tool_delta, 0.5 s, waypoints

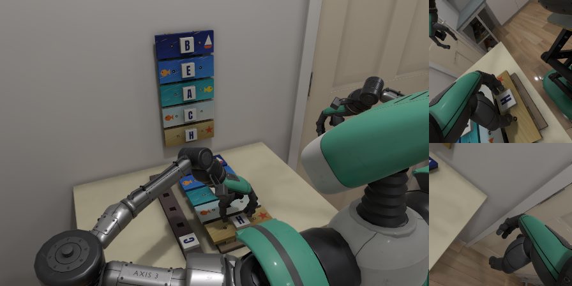R 372 532 928, 0 100 0, -41 0 91, 47, tips 15 15 124, 24 78 126, 6 78 125, -10 40 66, -22 39 59. L 56 600 639, -1 100 0, -92 -1 -40, 50, tips 15 -15 124, 24 -80 125, 6 -79 125, -10 -40 64, -21 -39 58. Base. Camera 1617, 0 51 86, 100 0 0

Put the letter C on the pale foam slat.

R500500500500500500501t500500500i500500500m500500500r500500500l500500500 L493626511500500500499t500500500i500501500m500500500r500500501l500500501 B500500500
